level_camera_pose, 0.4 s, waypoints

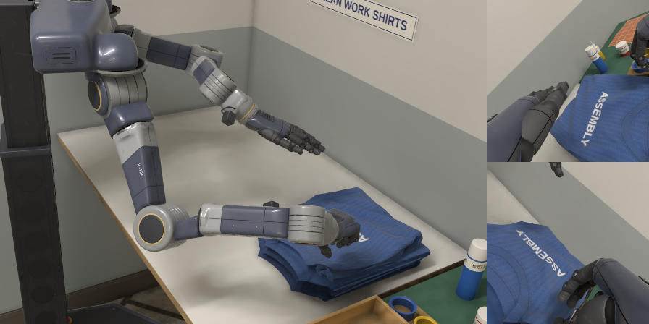R 244 752 1031, 19 94 27, 55 -33 77, 18, tips 15 30 125, 24 63 125, 6 64 125, -10 40 66, -22 39 59. L 133 670 1252, 24 97 -2, -97 24 7, 29, tips 55 -104 75, 27 -142 99, 4 -153 102, -17 -144 98, -40 -123 85. Base. Camera 1692, 3 47 88, 100 -7 0
R561688508519594527555467577018t500500500i500500500m500500500r500500500l500500500 L533667563524597498403524507029t500500500i500500500m500500500r500500500l500500500 B500500500

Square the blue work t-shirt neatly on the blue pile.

R562700509522593530555463575018i500500501 Li500498498
